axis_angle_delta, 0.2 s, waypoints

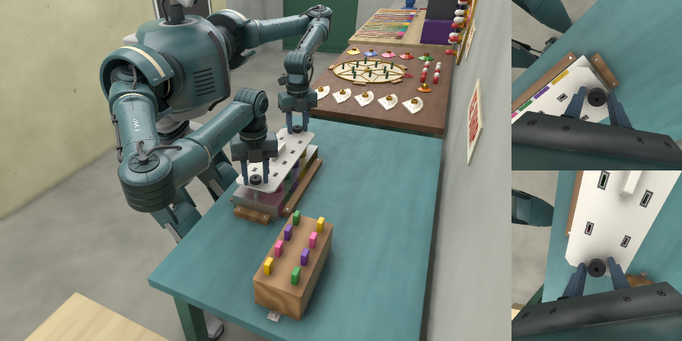R 310 -150 110, 0 1 -100, 85 52 0, 39. L 315 144 109, 1 1 -100, 77 63 2, 39. Base. Camera 645 -785 627, -38 73 -57, 90 43 -5

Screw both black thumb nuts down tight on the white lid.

right position: 0.0 0.0 0.0; rotation: 0.02 -0.01 1.00 27.6
left position: 0.0 0.0 0.0; rotation: -0.01 -0.01 1.00 27.4
base: 0.0 0.0 0.0
